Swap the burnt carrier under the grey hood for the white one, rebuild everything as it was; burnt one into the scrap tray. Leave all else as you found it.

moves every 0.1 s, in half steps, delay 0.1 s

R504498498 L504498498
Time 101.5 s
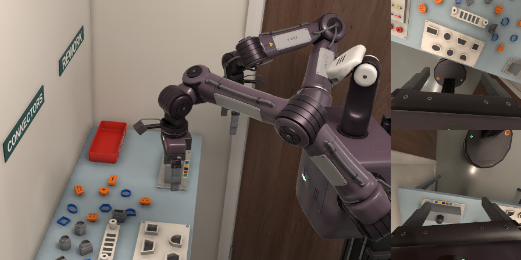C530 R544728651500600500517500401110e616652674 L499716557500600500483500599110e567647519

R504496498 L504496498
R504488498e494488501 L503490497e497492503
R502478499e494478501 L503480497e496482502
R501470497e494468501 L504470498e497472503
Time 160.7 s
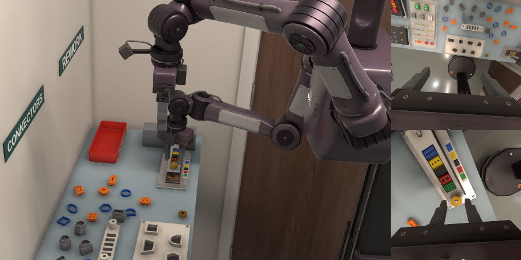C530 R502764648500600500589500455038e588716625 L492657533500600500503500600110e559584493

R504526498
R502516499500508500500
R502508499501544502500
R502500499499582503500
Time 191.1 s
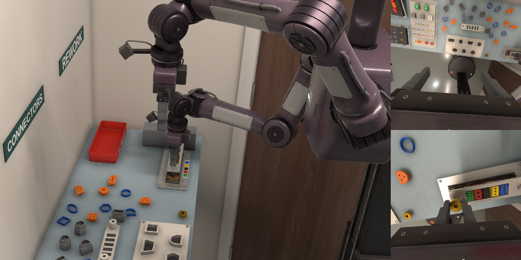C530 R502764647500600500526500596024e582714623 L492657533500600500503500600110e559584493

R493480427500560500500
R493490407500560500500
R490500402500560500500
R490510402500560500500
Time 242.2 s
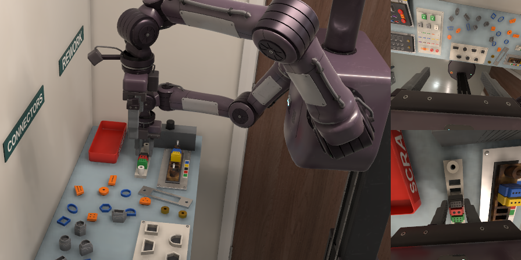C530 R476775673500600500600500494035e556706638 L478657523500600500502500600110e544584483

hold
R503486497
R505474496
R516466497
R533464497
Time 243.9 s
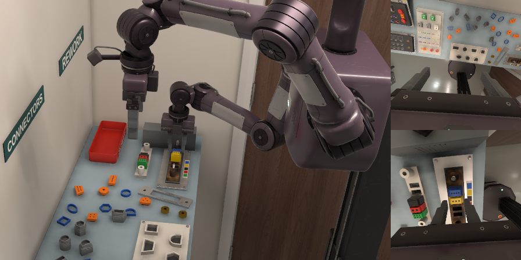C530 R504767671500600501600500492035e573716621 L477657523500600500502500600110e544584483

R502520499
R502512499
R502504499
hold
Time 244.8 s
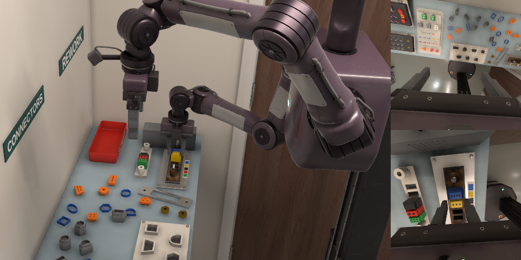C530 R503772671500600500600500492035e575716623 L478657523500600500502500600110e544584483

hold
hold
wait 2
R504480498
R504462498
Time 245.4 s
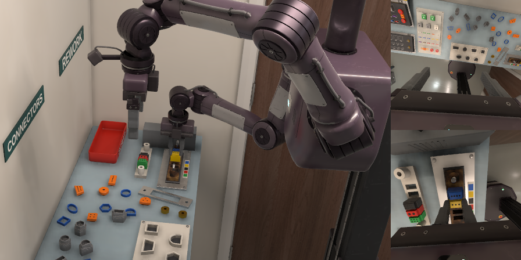C530 R503772671500600500600500492025e575716623 L478657523500600500502500600110e544584483

R502448499
R499444498
R482456503
R462474508
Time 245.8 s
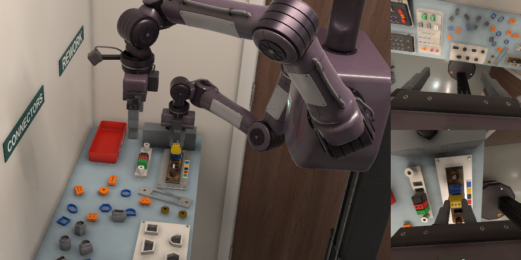C530 R503762671500600500600500492025e570715618 L478657523500600500502500600110e544584483

R441490514
R426500516500498500500
R419508519
R423514518
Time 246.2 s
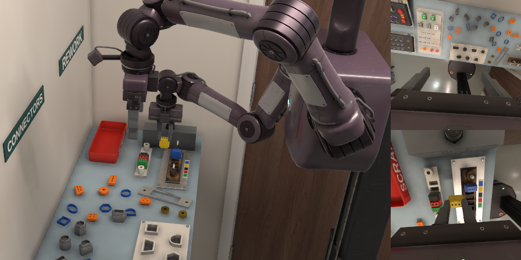C530 R491759674501600499600499492025e561712626 L478657523500600500502500600110e544584483

R442518512
R462520508
R482512503501498502500
hold
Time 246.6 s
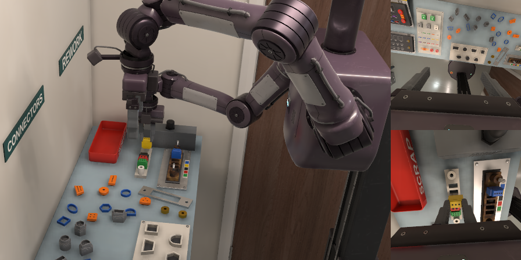C530 R477763678501600499600499493025e554705638 L477657523500600500502500600110e544584483

R503496497501500502500
hold
hold
R501522497
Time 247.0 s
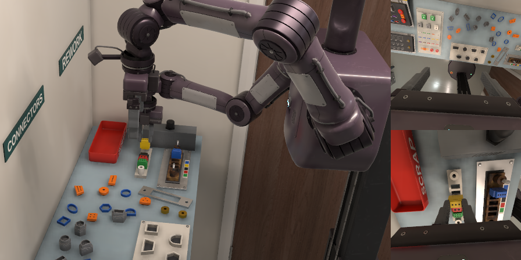C530 R476764678500600500600500493025e554705638 L478657523500600500502500600110e544584483

R503544497
R505540496
R503522497
R503512497
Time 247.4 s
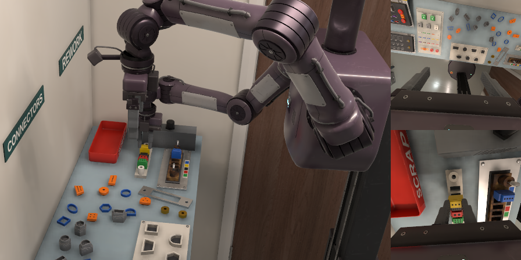C530 R476772678500600500600500493025e555705641 L477657523500600500502500600110e544584483

R503510497
R503510497
R503508497
hold
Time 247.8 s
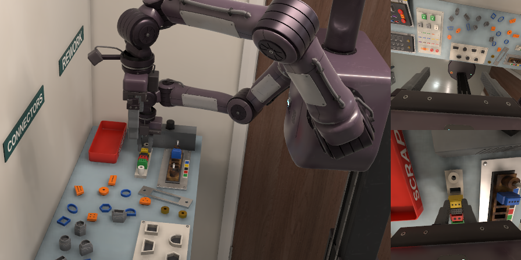C530 R476775678500600500600500493025e555704642 L478657523500600500502500600110e544584483

hold
hold
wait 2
R501496497
hold
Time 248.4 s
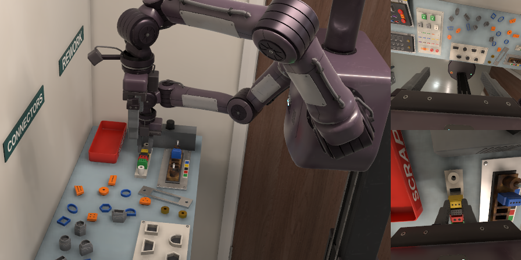C530 R476775678500600500600500493025e555705642 L478657523500600500502500600110e544584483

hold
hold
R503496497500500500510
hold
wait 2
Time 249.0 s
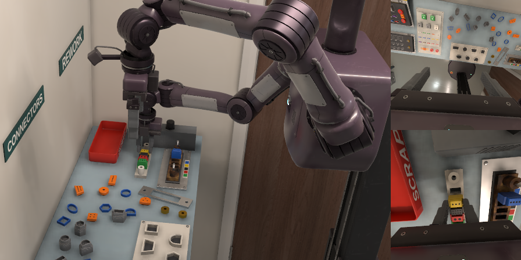C530 R476775677500600500600500493035e555704642 L478657523500600500502500600110e544584483

hold
hold
R503486497
R506474498
R516466497
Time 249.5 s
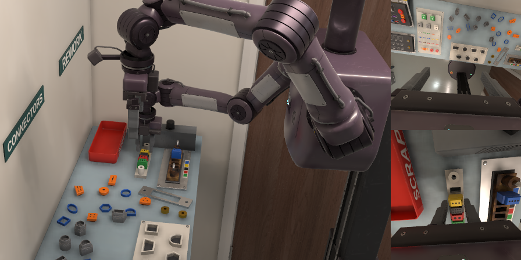C530 R476772677500600500600500493035e555705641 L477657523500600500502500600110e544584483

R533464497500502500500
R557470495
R580478494
R589488494
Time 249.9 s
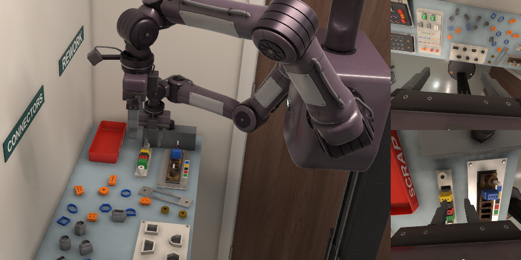C530 R485767677500600500600500492035e560709636 L477657523500600500502500600110e544584483

R587496495e547526452
R572504495
R553508497500502500500
R528504499
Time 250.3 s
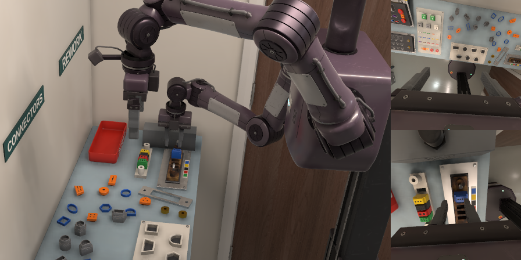C530 R502766676499600500600501492035e570715624 L478657523500600500502500600110e544584483

hold
hold
hold
hold
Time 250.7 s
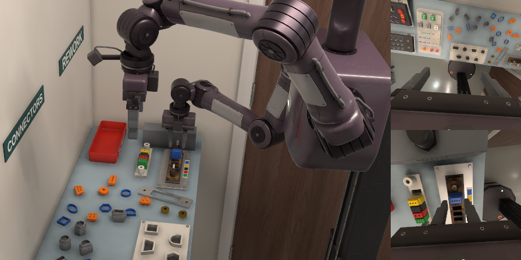C530 R504767676500600500600500491035e572715623 L477657523500600500502500600110e544584483

R503498497
hold
R501500497
hold
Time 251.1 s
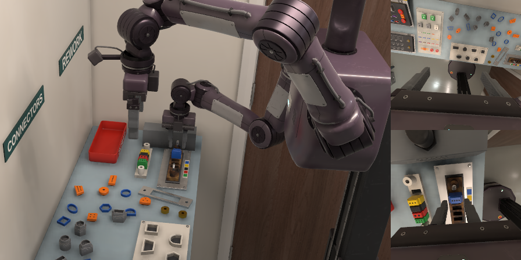C530 R504767676499600500600501491035e572716623 L478657523500600500502500600110e544584483

hold
hold
R502510499
R502520499500498500500
R502518499
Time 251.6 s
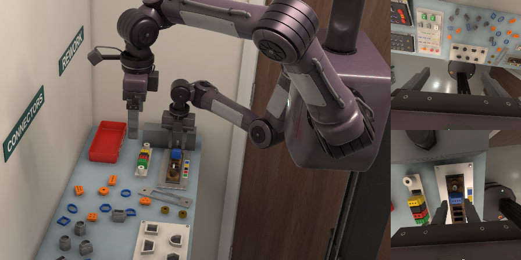C530 R504769676500600500600500492035e573716624 L478657523500600500502500600110e544584483

R502512499
hold
hold
R501498497502500499465
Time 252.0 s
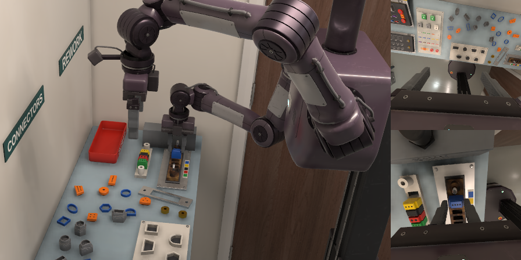C530 R504772676500600500600500492035e574716625 L478657523500600500502500600110e544584483

hold
hold
hold
hold
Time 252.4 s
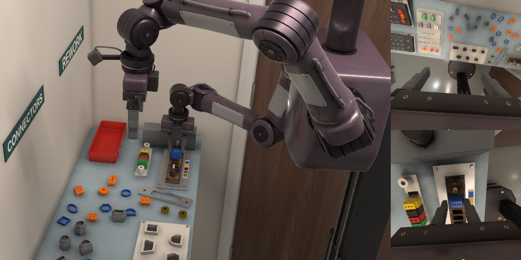C530 R504772676500600501600500492029e574716626 L478657523500600500502500600110e544584483

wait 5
R502496499
hold
hold
hold
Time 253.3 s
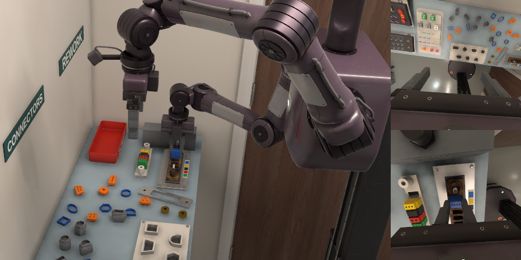C530 R504772676500600500600500492025e574716626 L478657523500600500502500600110e544584483

R502488499
R504476498
R501468497
R499464498
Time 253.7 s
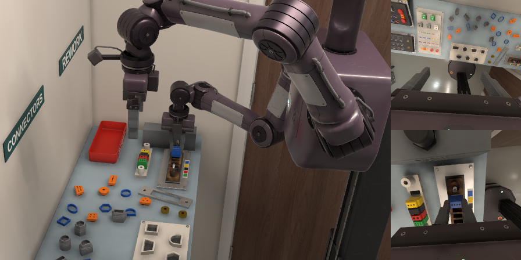C530 R504768676500600500600500492025e573716625 L478657523500600500502500600110e544584483

R484466503
R466472508
R443482514
R426490516
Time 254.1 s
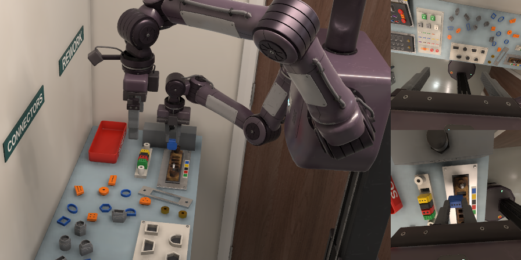C530 R498762678500600500600500492025e567714625 L478657523500600500502500600110e544584483

R421496519500498500500
R423502518
R438506513
R458508509
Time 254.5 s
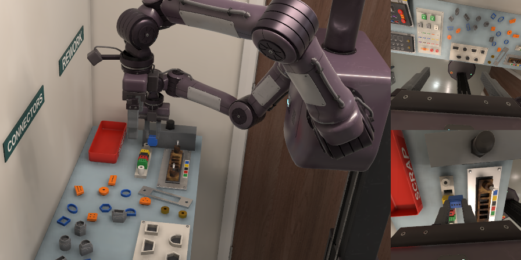C530 R481763682501600500600499493025e557707637 L477657523500600500502500600110e544584483

R480504504
hold
hold
hold
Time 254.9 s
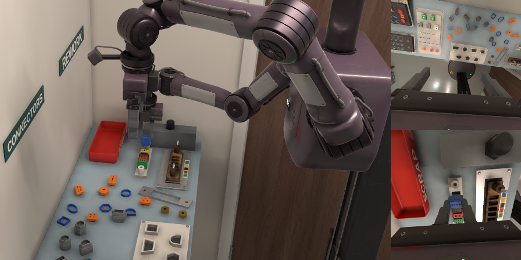C530 R476764684501600500600499493025e553703641 L478657523500600500502500600110e544584483

hold
hold
R501522497
R502542495
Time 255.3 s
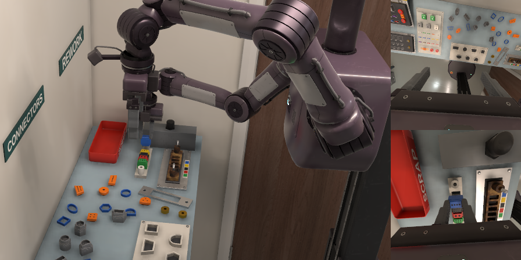C530 R476764683500600500600500493025e553704641 L477657523500600500502500600110e544584483

R505538496
R503524497
R502514495
R502508495
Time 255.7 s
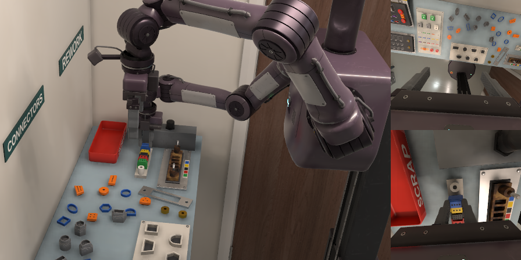C530 R476773683501600500600499493025e554703644 L478657523500600500502500600110e544584483

R503508497
R503508497
hold
R502498499
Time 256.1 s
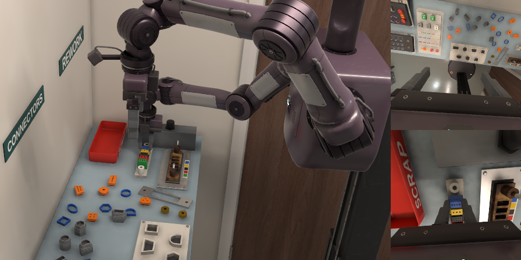C530 R476775683501600500600499493025e554703644 L478657523500600500502500600110e544584483

hold
hold
R503496497500500500510
hold
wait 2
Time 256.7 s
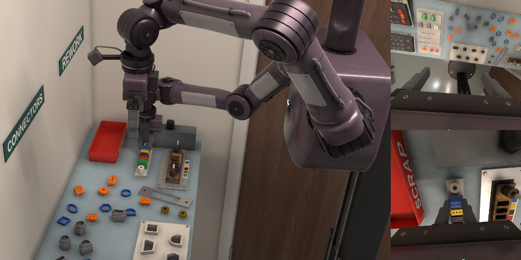C530 R476775683501600500600499493025e554703644 L478657523500600500502500600110e544584483

hold
hold
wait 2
R503488497
R505476496501500502518
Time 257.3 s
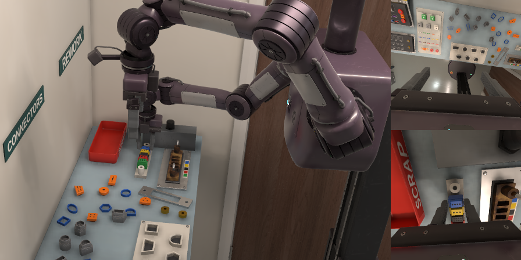C530 R476774683501600500600499493035e554703644 L477657523500600500502500600110e544584483

R512466486
R523462473
R541466454
R555474440
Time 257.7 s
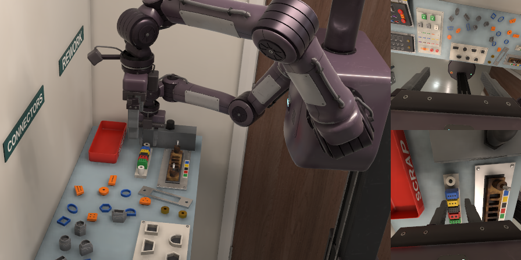C530 R480768679500600501600501493044e557706640 L477657523500600500502500600110e544584483

R563484434
R564490431
R562498432499502498500
R559504434
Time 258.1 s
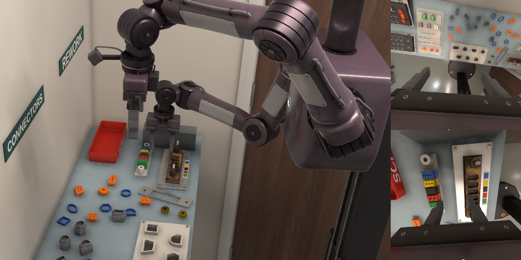C530 R493765664499600501600501493053e567714624 L478657523500600500502500600110e544584483

R549508446
R535510461
R519508479
R508504492
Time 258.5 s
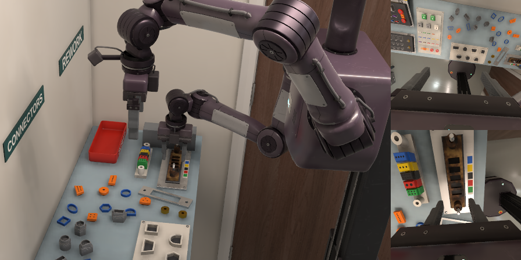C530 R502767654500600501600500492053e577717613 L478657522500600500502500600110e544584483

hold
hold
hold
hold
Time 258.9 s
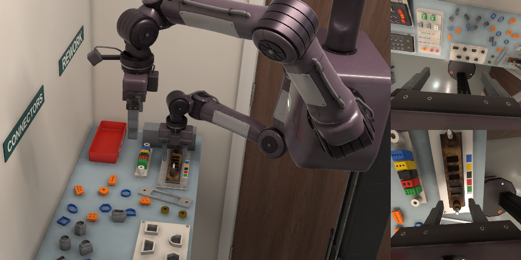C530 R502767654500600500600500492053e578717613 L477657523500600500502500600110e544584483

R502522499
R502546499
R503552501
R503544501
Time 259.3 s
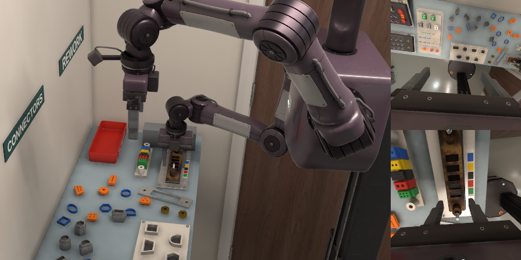C530 R502774654501600500600499492053e579717616 L478657522500600500502500600110e544584483

R502532499
R502520499
R504508498
hold
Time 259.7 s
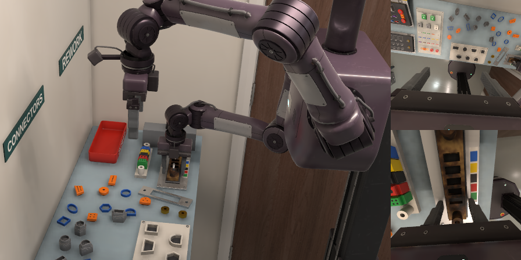C530 R502780654500600500600500492053e582717622 L477657523500600500502500600110e544584483

hold
R502498499498500501460
R502498499498500501460
R501498497500500500460
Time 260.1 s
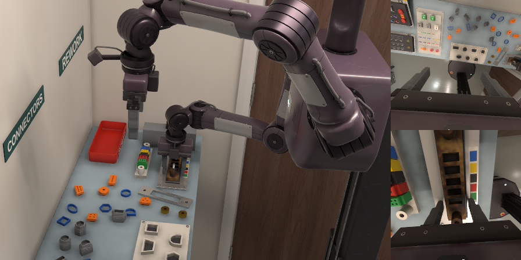C530 R502780654500600499600500492053e582717622 L478657523500600500502500600110e544584483

hold
R502498499500500500460
hold
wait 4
R502484499
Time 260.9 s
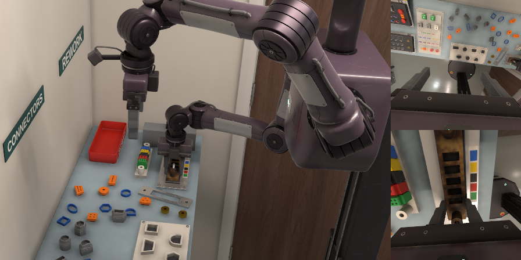C530 R502780654500600500600500492039e582717622 L478657523500600500502500600110e544584483

R502468499
R500456500
R500448500
R502440499
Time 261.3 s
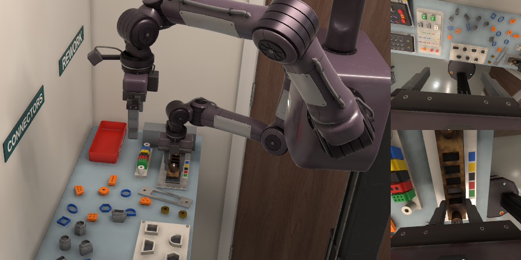C530 R502775654500600499600500492039e580717618 L477657523500600500502500600110e544584483

R498438501
R483448507
R462462514
R440478523
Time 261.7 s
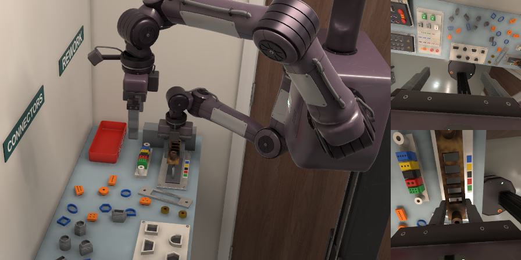C530 R499762655500600499600500492039e571716612 L478657522500600500502500600110e544584483

R422488531
R415494536
R415498534
R414502533
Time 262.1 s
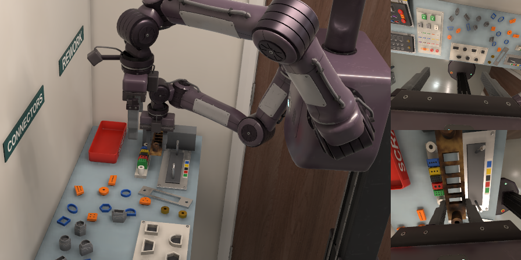C530 R484760661501600499600499492039e561712623 L477657523500600500502500600110e544584483

R419506530502498504500
R435510526
R456512519
R478508509
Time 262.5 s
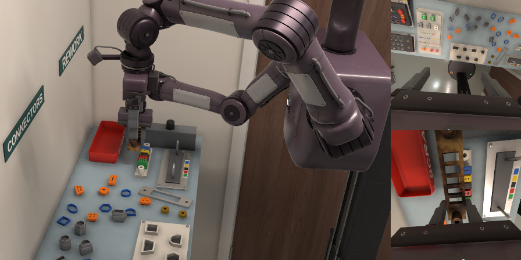C530 R467762668500600499600500493039e548702637 L477657523500600500502500600110e544584483

hold
hold
hold
R503496497502500499500
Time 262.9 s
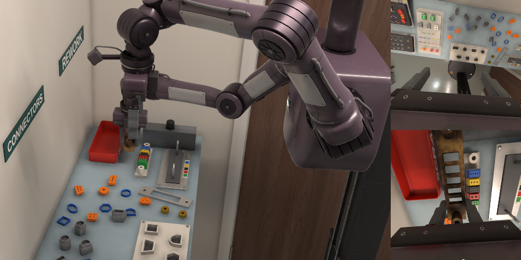C530 R463764670500600500600500493039e546700639 L478657523500600500502500600110e544584483

hold
B503498500
B511493500
B521488500
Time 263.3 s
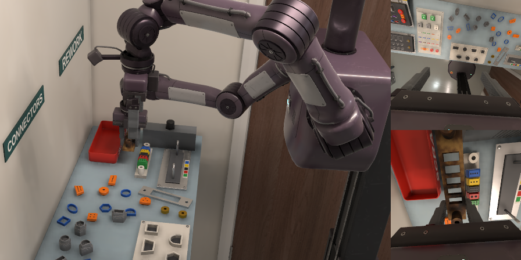C530 R463763670500600500600500493039e546699640 L477657523500600500502500600110e544584483

B529483500
B534480500
B535480500
B530483500
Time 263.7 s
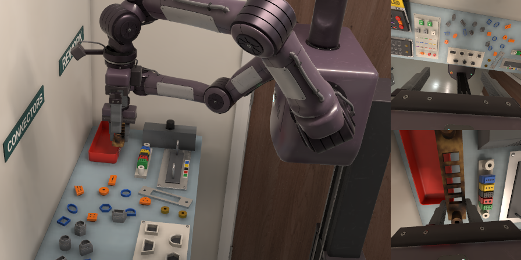C530 R451763677500600500600500493039e533699647 L466658530500600500502500600110e532584491

B521488500
B510494500
hold
hold
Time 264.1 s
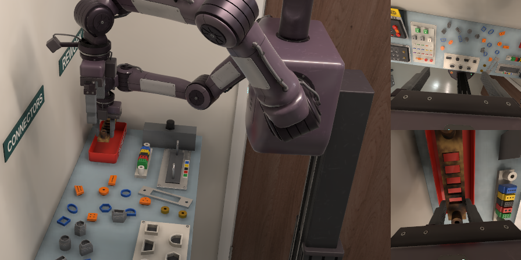C530 R441764684500600500600500493039e525700652 L454658537501600499502501600110e523584495

hold
hold
hold
hold
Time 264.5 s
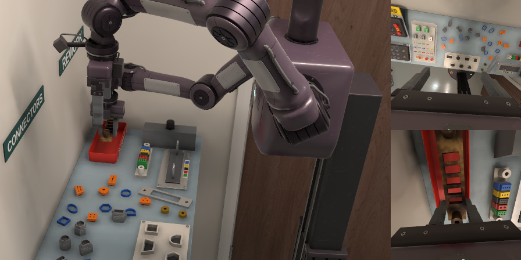C530 R443763682500600500600500493039e525699653 L457657535500600500502500600110e523584496

hold
hold
hold
R508516494500498500500
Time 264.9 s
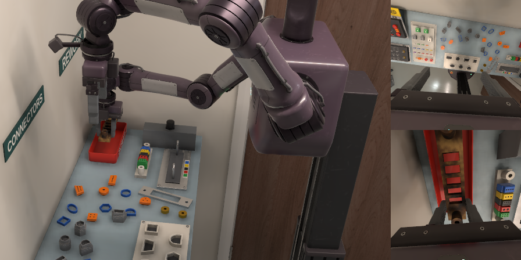C530 R442764683500600500600500493039e525700653 L456657536500600500502500600110e523584496

R506542493500496500500
R502556495 L498502501
R501558497
R502550499
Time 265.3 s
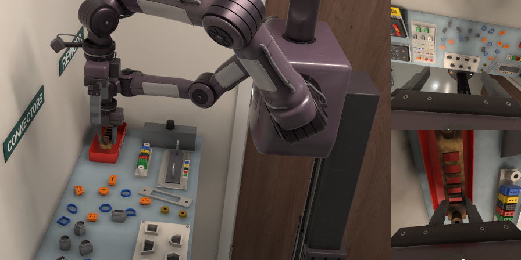C530 R443772682500600500600500495039e524699654 L456657536500600500502500600110e523584496

R504536498
R505522496
R505514496
hold
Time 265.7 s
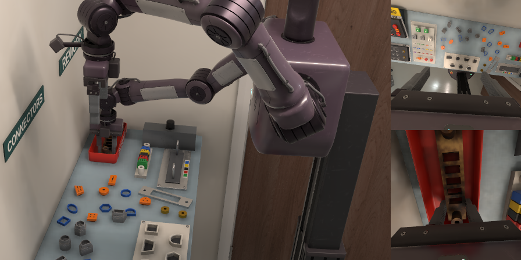C530 R442781682500600500600500495039e522696655 L456657536500600500502500600110e523584496

hold
hold
hold
hold
